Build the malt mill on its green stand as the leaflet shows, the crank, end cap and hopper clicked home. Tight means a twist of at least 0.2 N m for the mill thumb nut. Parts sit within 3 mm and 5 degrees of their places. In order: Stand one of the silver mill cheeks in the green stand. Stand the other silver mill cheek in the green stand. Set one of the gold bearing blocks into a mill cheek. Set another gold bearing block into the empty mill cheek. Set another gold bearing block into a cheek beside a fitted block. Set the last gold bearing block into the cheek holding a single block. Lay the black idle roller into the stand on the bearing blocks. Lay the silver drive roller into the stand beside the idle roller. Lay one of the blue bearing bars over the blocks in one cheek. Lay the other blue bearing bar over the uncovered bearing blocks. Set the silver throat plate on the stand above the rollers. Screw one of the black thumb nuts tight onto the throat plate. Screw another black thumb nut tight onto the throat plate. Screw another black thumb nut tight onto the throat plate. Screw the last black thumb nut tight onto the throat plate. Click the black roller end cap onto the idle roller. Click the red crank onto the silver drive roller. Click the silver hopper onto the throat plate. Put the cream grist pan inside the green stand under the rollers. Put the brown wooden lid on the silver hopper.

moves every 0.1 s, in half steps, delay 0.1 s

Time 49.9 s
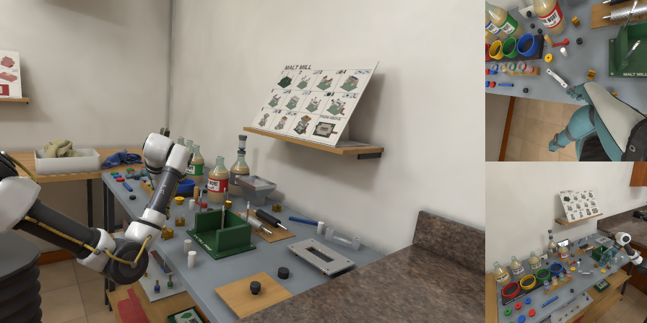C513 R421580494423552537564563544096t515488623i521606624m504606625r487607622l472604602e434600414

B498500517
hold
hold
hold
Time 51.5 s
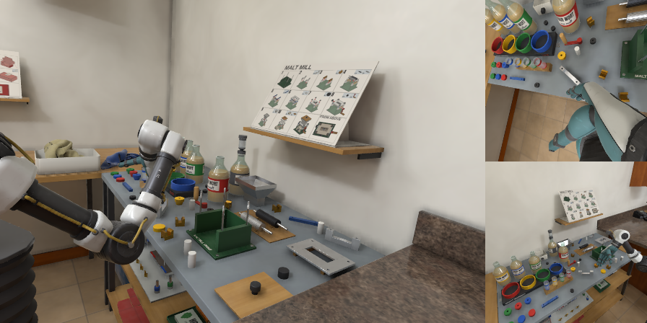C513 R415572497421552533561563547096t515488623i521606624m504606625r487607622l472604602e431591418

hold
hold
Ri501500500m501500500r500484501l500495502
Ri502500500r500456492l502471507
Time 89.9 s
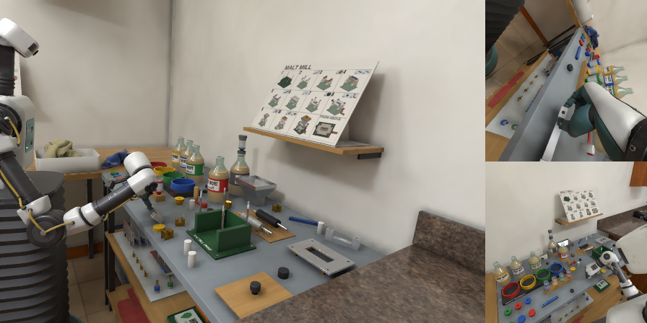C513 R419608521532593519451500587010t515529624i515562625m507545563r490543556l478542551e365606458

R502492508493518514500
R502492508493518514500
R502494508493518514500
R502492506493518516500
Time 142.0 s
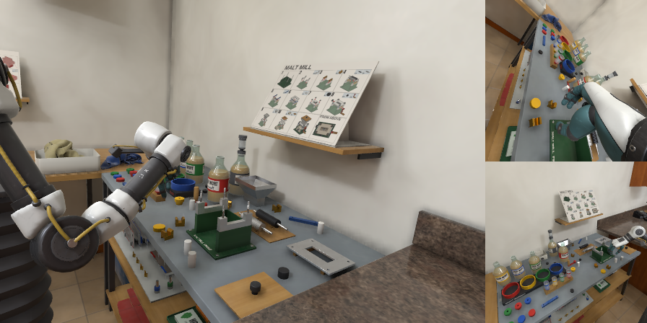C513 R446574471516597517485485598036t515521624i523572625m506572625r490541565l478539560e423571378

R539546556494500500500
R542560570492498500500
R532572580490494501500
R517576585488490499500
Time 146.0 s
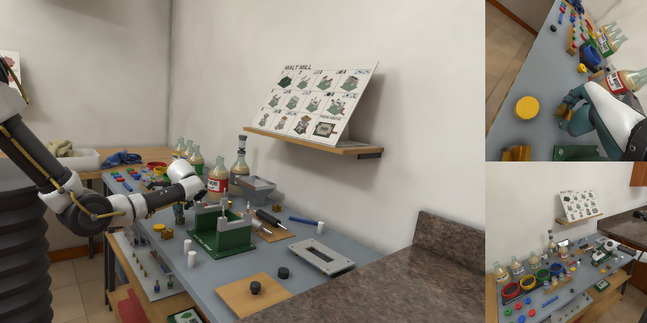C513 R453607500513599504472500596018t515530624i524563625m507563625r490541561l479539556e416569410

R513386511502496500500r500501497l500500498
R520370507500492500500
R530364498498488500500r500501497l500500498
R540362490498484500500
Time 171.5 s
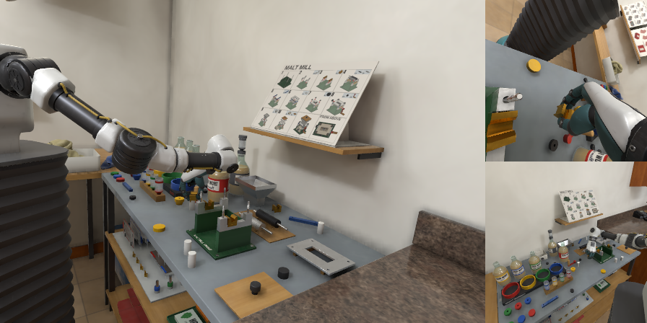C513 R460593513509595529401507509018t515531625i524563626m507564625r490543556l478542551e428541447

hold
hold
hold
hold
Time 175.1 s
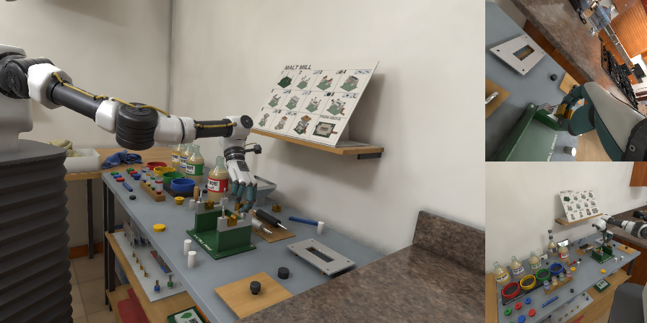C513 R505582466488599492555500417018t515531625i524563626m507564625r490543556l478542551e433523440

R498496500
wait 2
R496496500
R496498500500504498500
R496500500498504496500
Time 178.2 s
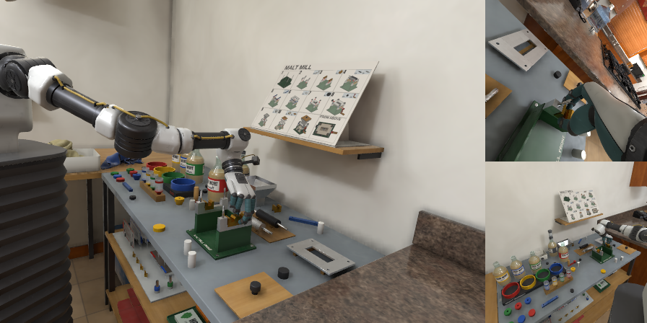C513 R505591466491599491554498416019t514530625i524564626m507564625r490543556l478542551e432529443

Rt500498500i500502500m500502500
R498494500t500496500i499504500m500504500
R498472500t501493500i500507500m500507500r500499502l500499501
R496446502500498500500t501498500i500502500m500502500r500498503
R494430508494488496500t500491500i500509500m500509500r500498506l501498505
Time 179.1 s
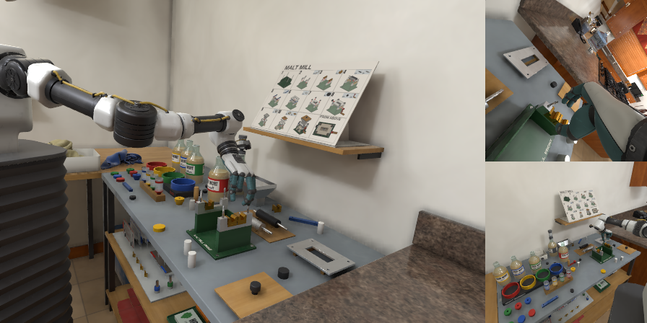C513 R501573472498597477575486435044t514518625i524576626m507576625r490541562l479539556e433519437

R427456566470434502500r500500502
R419468561470438504500t501500500r500500502
R421476550472446506500r500500502
R432484536478458505500
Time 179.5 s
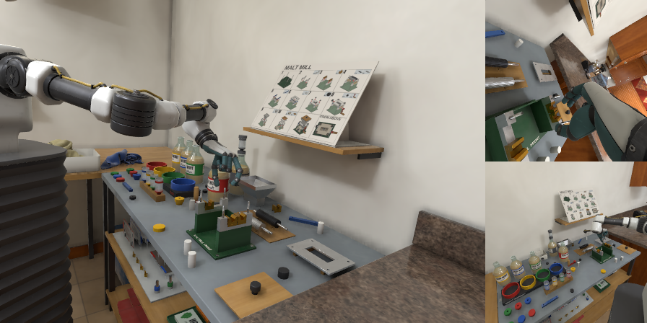C513 R489567482510591461593477471044t515517625i524576626m507576625r490541564l478539559e433515434

R449490525484470503500
R471494514492484502500
Rr500499501
hold
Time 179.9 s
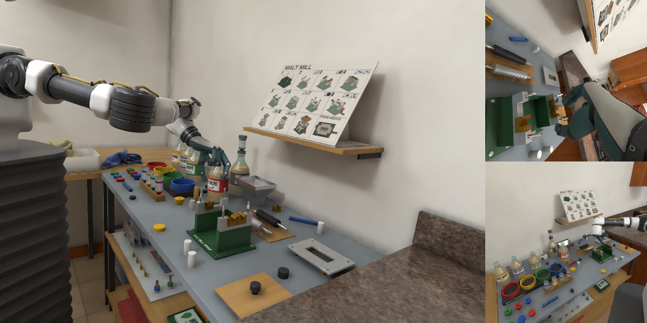C513 R481565486515588455597478490044t515517625i524576626m507576625r490540566l478539559e433512433

R498498500500500500500
hold
R496496502
B500499501
R498496502 B499495505
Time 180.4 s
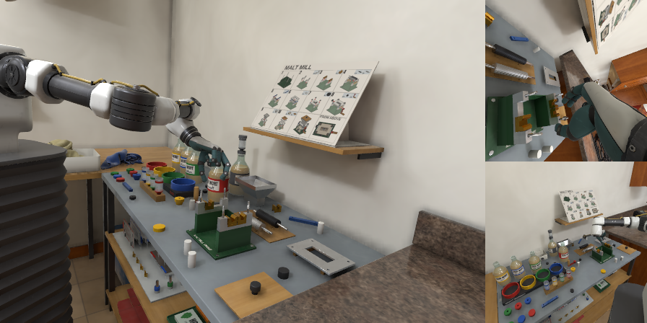C513 R481565486516588455597478490044t515517625i524576626m507576625r490540566l478539559e434512433

B497489510
B495484516
B494479521
B493473525
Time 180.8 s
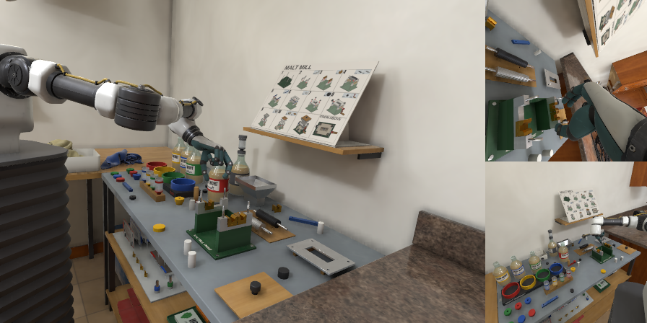C513 R485565488517588455597478494044t515517625i524576626m507576625r490540566l478539559e441512434

B492469528
B491466532
B491464535
B491462537
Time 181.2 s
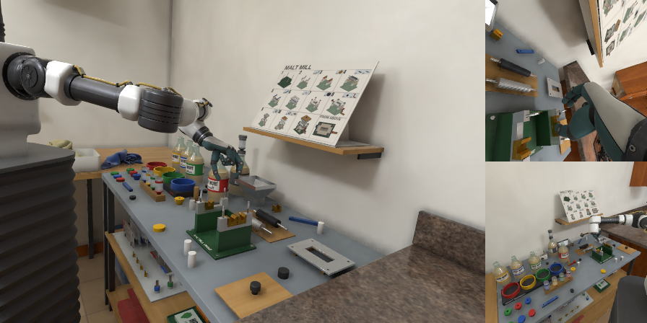C513 R495565494521588457597478502044t515517625i524576626m507576625r490540566l478539559e456512437

B490460539
B489459539
B490460538
B491462536
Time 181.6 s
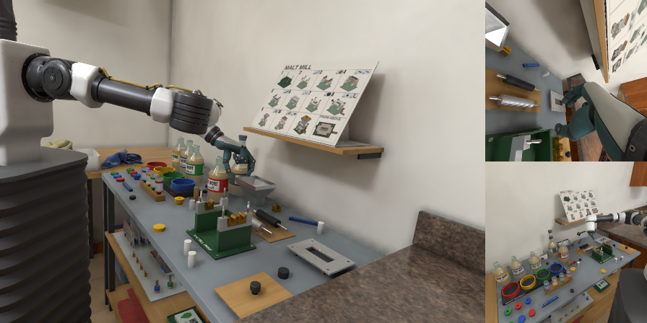C513 R504565503525588459597478512044t515517625i524576626m507576625r490540566l478539559e469512441

B491464535
B491468531
B492471528
B494475523
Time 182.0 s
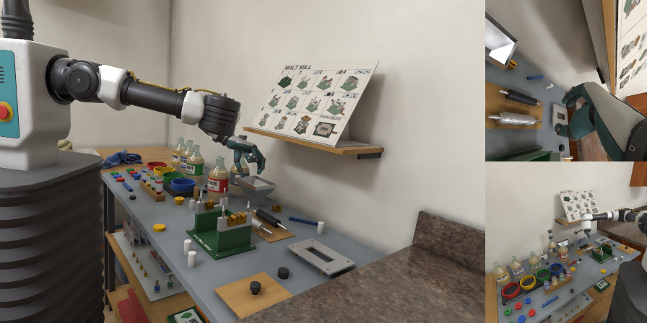C513 R514565513530588462595478523044t515517625i524576626m507576625r490540566l478539559e488512448

B495480519
B496485514
B497492509
hold
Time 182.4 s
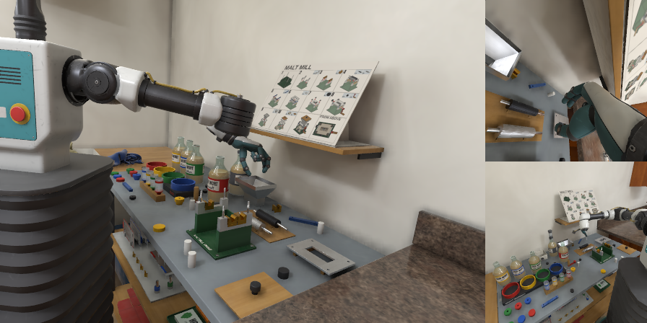C513 R518565518532588464593478528044t515517625i524576626m507576625r490540566l478539559e494512451

hold
hold
hold
hold
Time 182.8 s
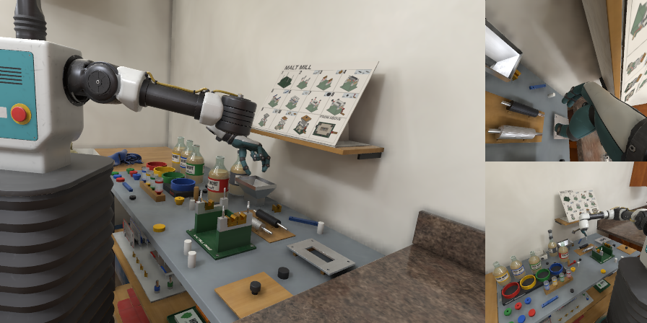C513 R517565518532588464593477528044t515517625i524576626m507576625r490540566l478539559e494512451

hold
hold
hold
R496500502500498502500
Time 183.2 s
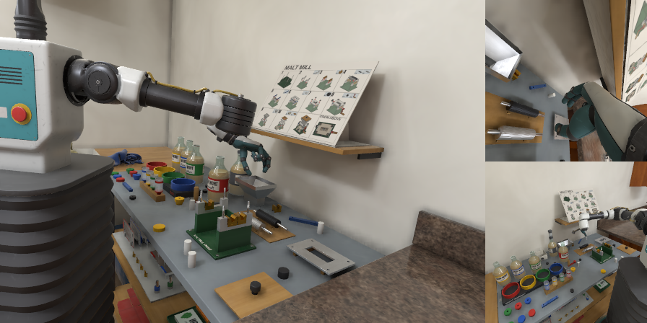C513 R518565518532588464593478528044t515517625i524576626m507576625r490540566l478539559e494512451

R496526508499492510500
R497558516497482522500
R497590524500474534500
R496606530504468542500
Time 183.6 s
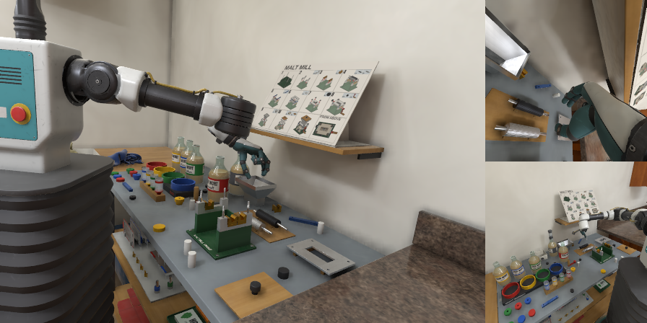C513 R517573520526590465593487536044t515517625i524576626m507576625r490540566l478539559e494514451

R494608534514470543500
R496600540524476543500
R507584546536488542500
R521568553546500540500
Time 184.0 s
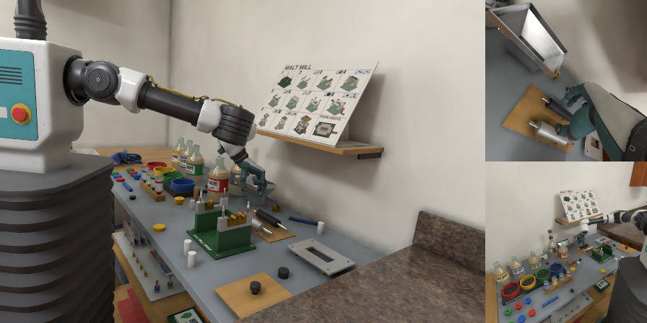C513 R516592527507597475586507551044t515517625i524576626m507576625r490540566l478539559e493519449

R551546559554512531500
R579526562557518519500
R609508544546522501500
R621500521529522488500
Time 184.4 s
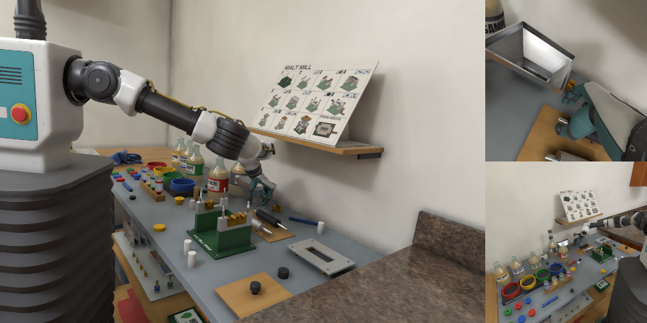C513 R527603540485598512587507548044t515517625i524576626m507576625r490540566l478539559e489531450

R605496512518518491500
R575498516512512497500
R535498526510506503500
R508496532510500505500
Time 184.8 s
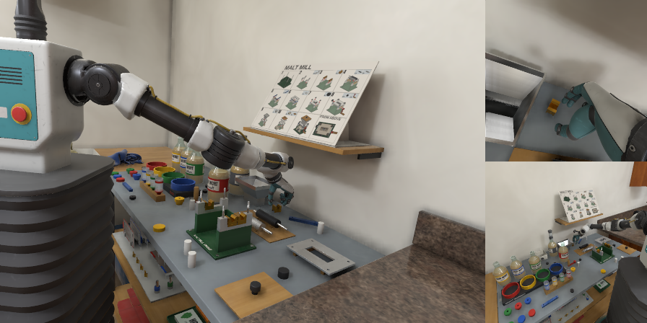C513 R545603543490597524592499540044t515517625i524576626m507576625r490540566l478539559e487535456

R495494524508498504500
R495494510
hold
hold
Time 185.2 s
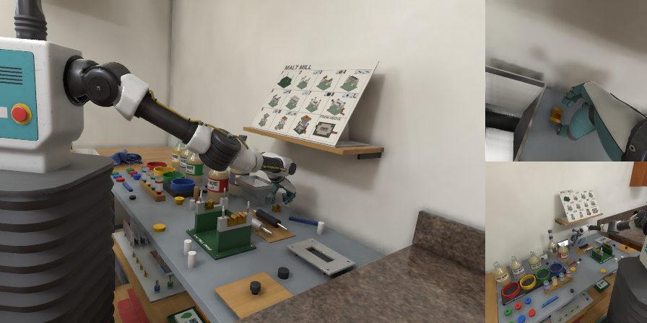C513 R547603548488595528592500540044t515517625i524576626m507576625r490540566l478539559e485538462

hold
R492512504
R488530509
R487538511
R491532511t500506500i500494500m500495500
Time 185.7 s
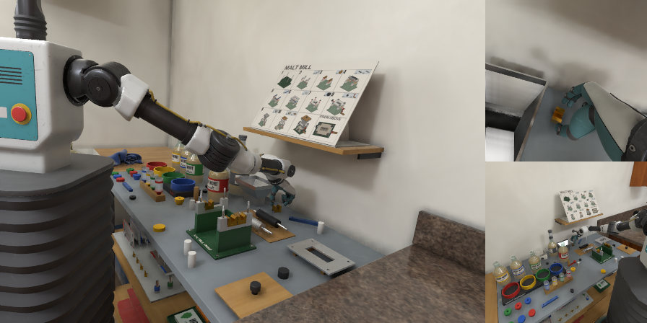C513 R546608549488595528592500540044t515517625i524576626m507576625r490540566l478539559e483540465

R494518506
Rt500506500i500493500m500495500
R496496498500502500500t500506499i500493499m500495500
Rt500505499i500493499m500495500
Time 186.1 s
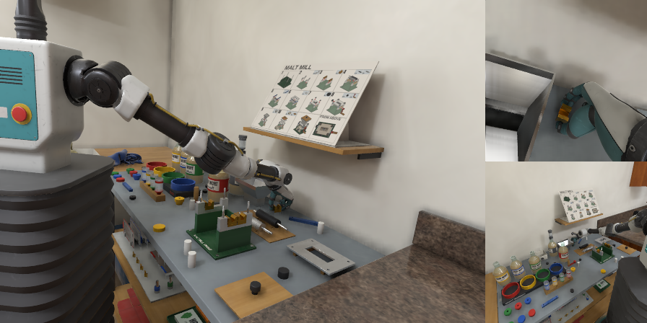C513 R545611551488595528592500540032t515523625i524570626m507571625r490540566l478539559e481542467

Rt500501500i500498500m500495500
Rt500503500i500498500m500499500
Rt501510498i499496499m500497499r500501498l501500499
Rt502517496i499493498m499495498r500500497l501500497
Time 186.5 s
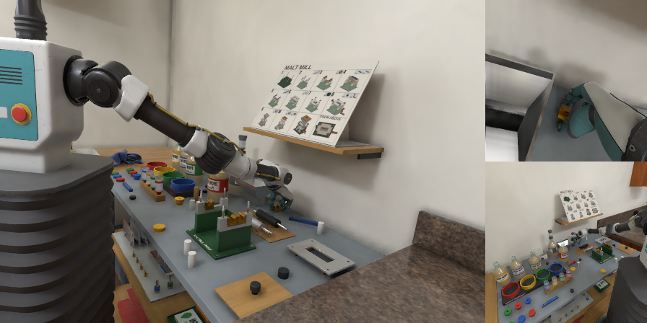C513 R545611551488595528592500539030t515523625i524568626m507568626r490540566l478539559e481542467

Rt502519495i499491498m499493497
Rt502519495i499490497m499491497r500500497
Rt501518495r500500497l500500498
Rl501500498
Rr500500497l500501498
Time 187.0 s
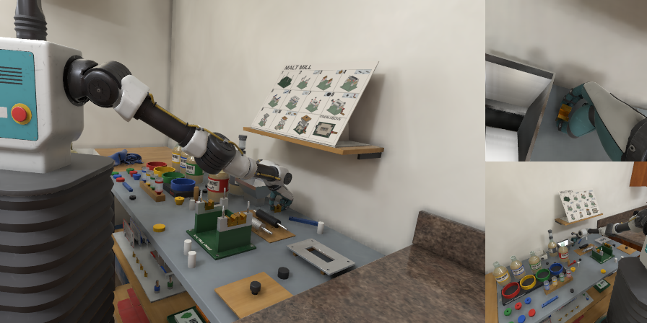C513 R545612551488595528592500539027t515525624i524567625m506567625r490540561l479539555e481542467

R496494496l500501498
hold
Rm500492497r500501497l500501498
hold
hold
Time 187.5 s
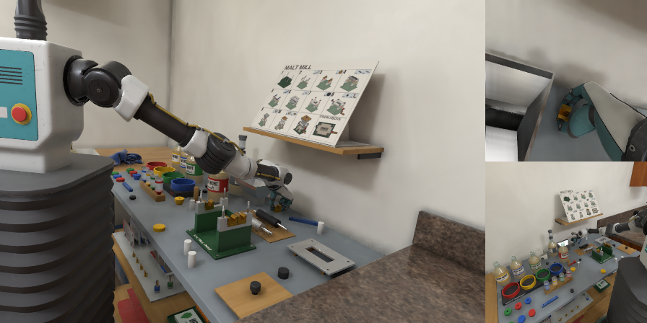C513 R545611550488595528592500539027t515525624i524567625m506568625r490540559l479541553e481542467

R494474496r500501499l500501498
R490456493500500504500
R471452476497496514500
R444464457494494528500r499501499
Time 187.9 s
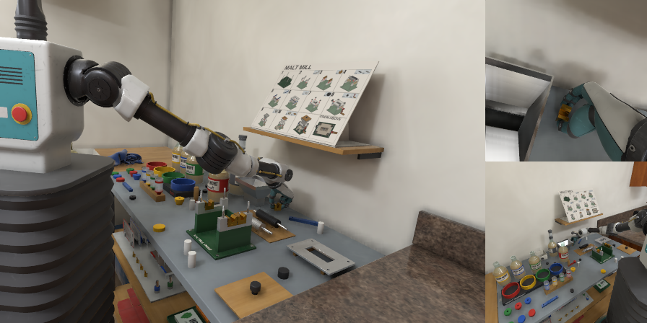C513 R545608550487595528592501539027t515525624i524567625m506568625r490541557l478542551e483540464

R413472445490490541500
R389474444487486549500
R373476449481482551500
R366478459479480549500
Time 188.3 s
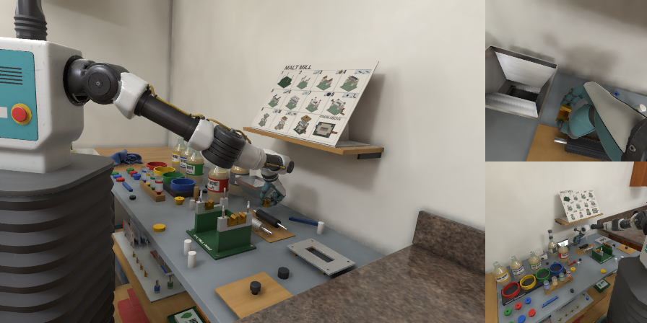C513 R526602539460589520585528545027t515525624i524567625m506568625r490542556l478542550e489530449

R365474481482476541500
R362468504486474535500
R361458518487472525500
R365450525489470515500
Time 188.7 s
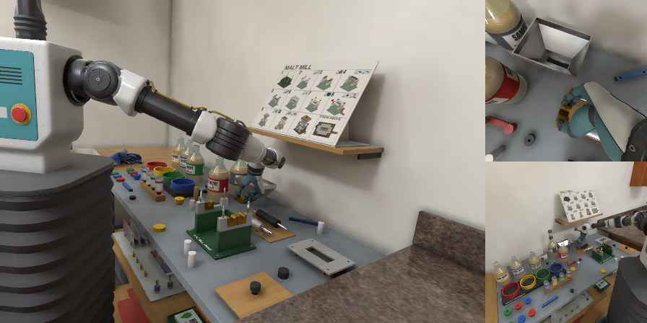C513 R499597536436577502567554552027t515525624i524567625m506568625r490542556l478542550e490529449

R374432535492466494500
R392416548499464476500
R436400568510470459500
R480396581519482451500
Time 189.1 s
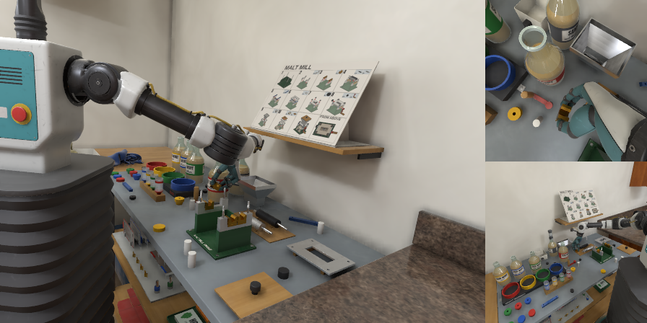C513 R477584543444581485558551563027t515525624i524567625m506568625r490542556l478542550e488533456

R526406579522498455500
R556428565516512467500
R565460545509518483500
R555484525504516496500
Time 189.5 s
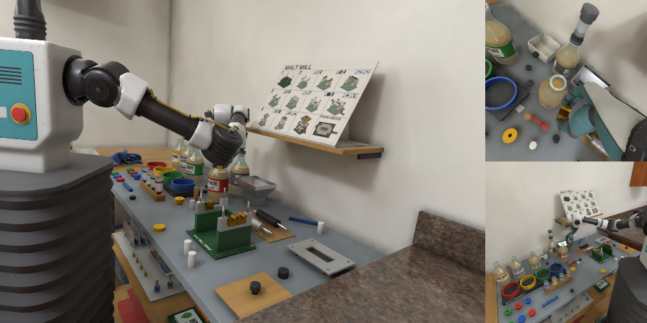C513 R484569558468595495569527568027t515525624i524567625m506568625r490542556l478542550e485534466

R532498508502510502500
hold
Rt503518495r500501500
hold
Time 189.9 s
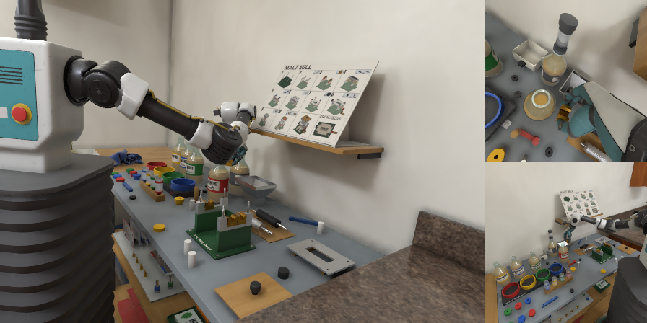C513 R490568560468595498573526564027t515525624i524567625m506568625r490542556l478542550e485534467

hold
hold
hold
R500498500
R500498500
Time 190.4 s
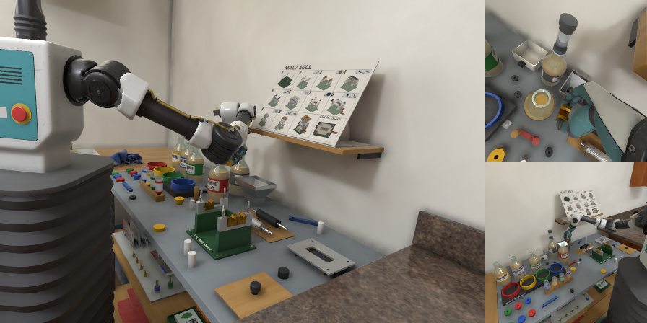C513 R490568560468595498573526564027t516525624i524567625m506568625r490543556l478542550e485534467

hold
R498496500
hold
hold
B498502497
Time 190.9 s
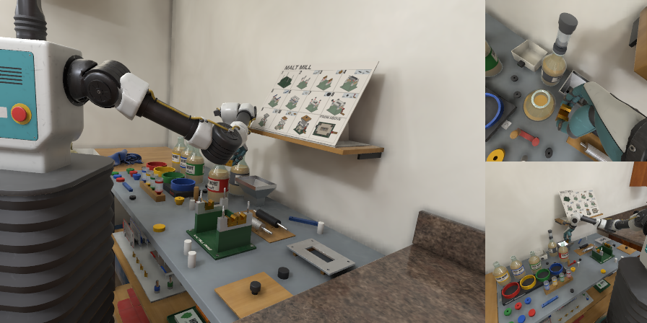C513 R490569560468595498573526564027t516525624i524567625m506568625r490543556l478542550e485534467

B493508489
B485516479
B478525468
B472533457
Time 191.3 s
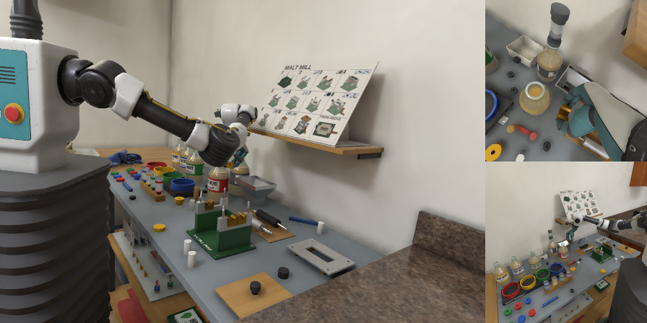C513 R491569552467595499575526561027t516526624i524567625m506568625r490543556l478542550e482534460

B467538450
B463542445
B463543444
B464544444
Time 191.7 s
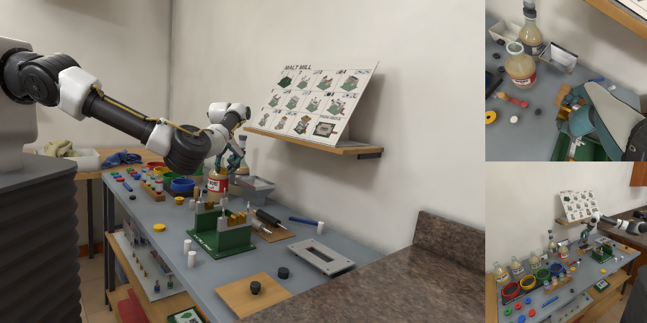C513 R485568513468595505585526547027t516526624i524567625m506568625r490543556l478542550e461534424

Rt501518495 B466541448
B470535454
B475529461
B481522471
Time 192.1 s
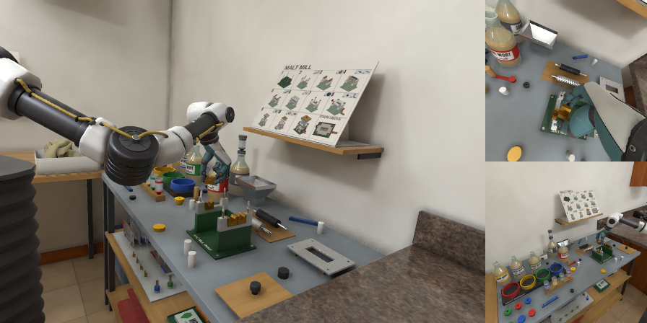C513 R477568487469595510590525536027t515526624i524567625m506568625r490543556l478542550e444534404

B488513483
hold
hold
hold
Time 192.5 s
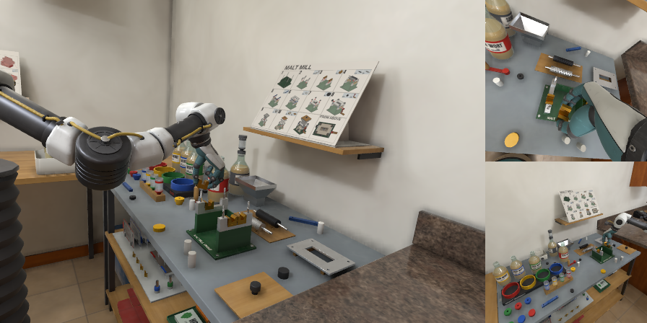C513 R475569478470595511591526532027t515526624i524567625m506568625r490543556l478542550e434534394

hold
hold
hold
hold
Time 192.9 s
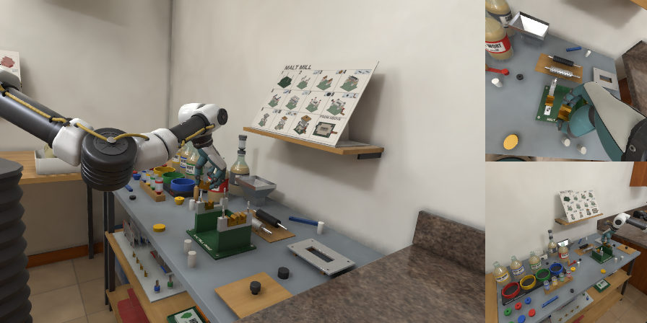C513 R475569478469595510591526532027t515526624i524567625m506568625r490543556l478542550e435534394

hold
hold
R500468502
R498440508
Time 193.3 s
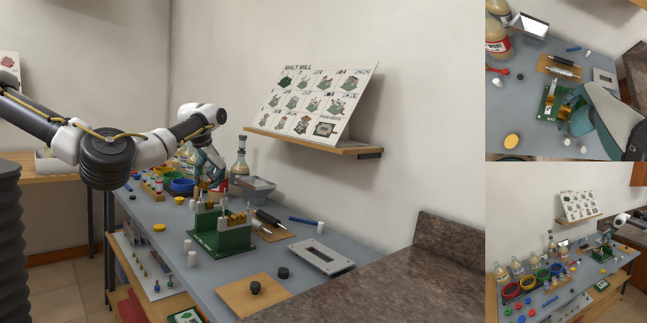C513 R475567478469595510591526532027t515526624i524567625m506568625r490543556l478542550e435534394

R494422530506494496500
R489436555510488493500
R482484579513484489500
R477540589515482487500
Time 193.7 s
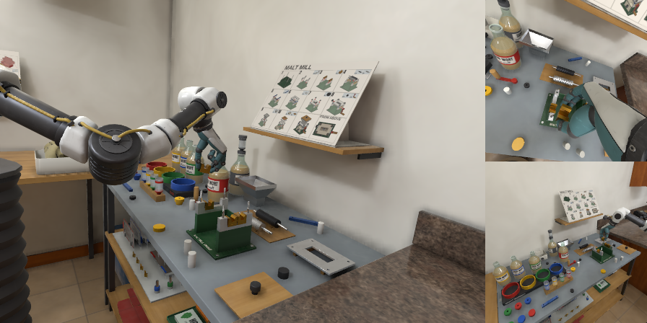C513 R474557488473595514590520539027t515526624i524567625m506568625r490543556l478542550e435535403

R469580592517482487500
R467592586517482487500
R464600574517486487500
R463604564515488487500
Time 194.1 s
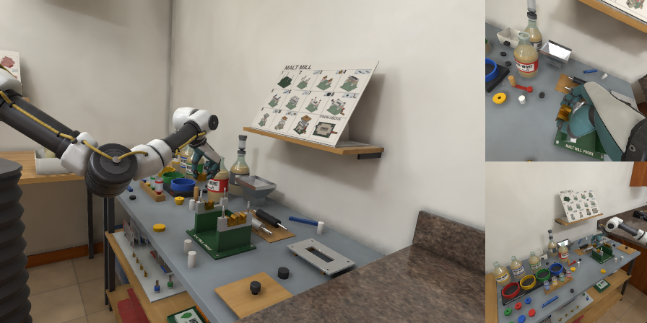C513 R469572504478595520586510550027t515526624i524567625m506568625r490543556l478542550e429545410

R466612546511492489500
R474616531508494492500
R483608513
R490588501
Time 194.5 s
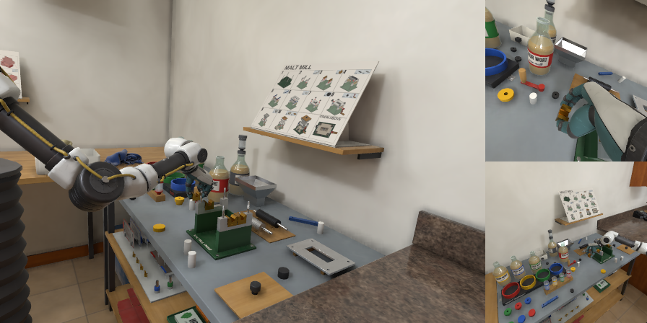C513 R464596513482595525583501555027t515526624i524567625m506568625r490543556l478542550e418558415

R494564494
R496542494
R496520498
R496504498500500498500
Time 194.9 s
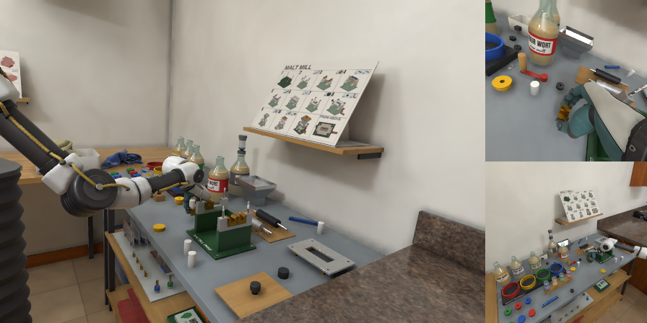C513 R463607513483595526583500555027t515526624i524567625m506568625r490543556l478542550e415560415

hold
hold
hold
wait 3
R498494498
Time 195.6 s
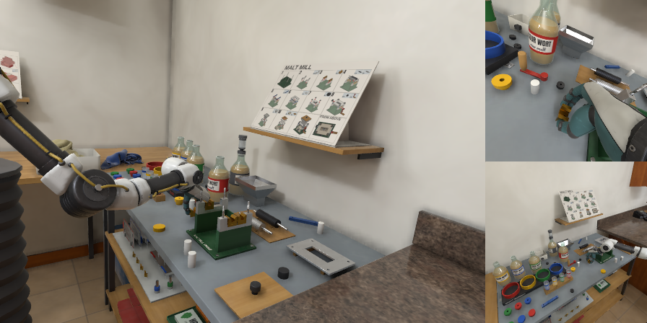C513 R463607512483595525583500555027t515526624i524567625m506568625r490543556l478542550e415561415

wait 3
R496498498
R496502498
R496506498
R496508498
R496508498498500500500
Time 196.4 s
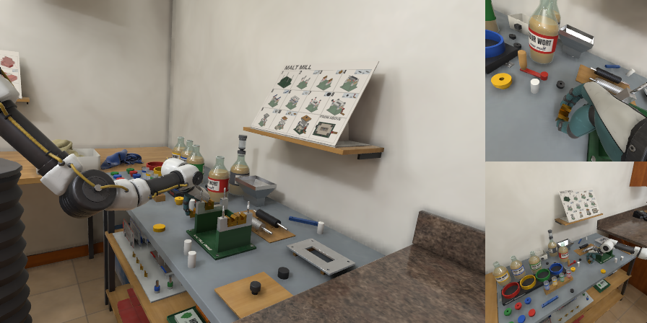C513 R463608512483595525583500555027t515526624i524567625m506568625r490543556l478542550e415561414

R498508498
R498506498
R496508498
R496508498
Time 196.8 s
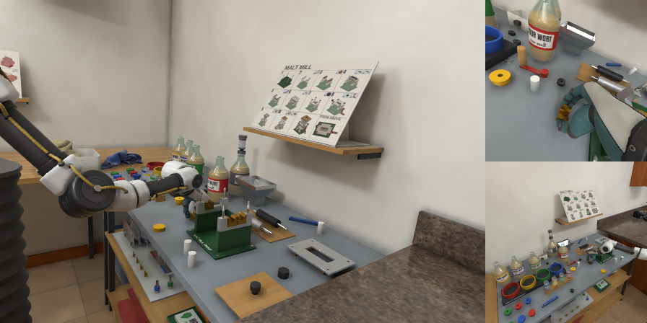C513 R463610512483595525583501555027t515526624i524567625m506568625r490543556l478542550e414561415

R498506498
R498502500
hold
R498496498
